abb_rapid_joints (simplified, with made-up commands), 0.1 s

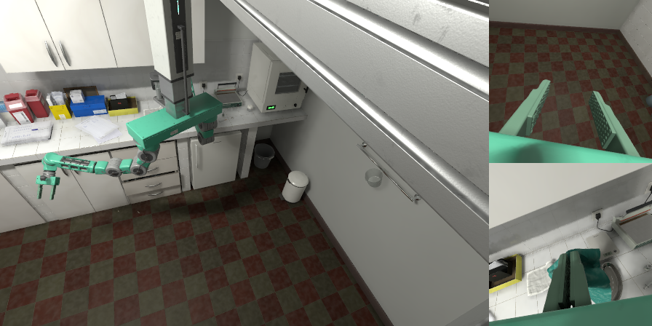R joints 13 7 96 48 22 -118 -130, 538 -440 509, 69 -48 -54, -58 -82 0, 3. L joints 46 29 37 36 89 117 40, 297 820 133, -54 58 -61, 73 68 0, 63. Torso joints 404. Base. Camera -1093 703 1512, 41 -56 -72, -72 -68 12
T_ROB_R: MoveAbsJ [13.2,7.3,96.3,47.6,21.5,-118.1,-129.7], v10, fine, tool0;
T_ROB_R: g_MoveTo 3.4;
T_ROB_L: MoveAbsJ [46.1,28.8,37.2,35.9,88.7,116.7,39.7], v10, fine, tool0;
T_ROB_L: g_MoveTo 62.9;
Set_torso [403.7];
Set_base [0.0,0.0,0.0];

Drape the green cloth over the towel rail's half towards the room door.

T_ROB_R: MoveAbsJ [14.0,8.8,96.2,47.1,22.4,-119.4,-129.5], v100, fine, tool0;
T_ROB_R: g_MoveTo 0.0;
Set_base [-0.1,0.1,0.0];
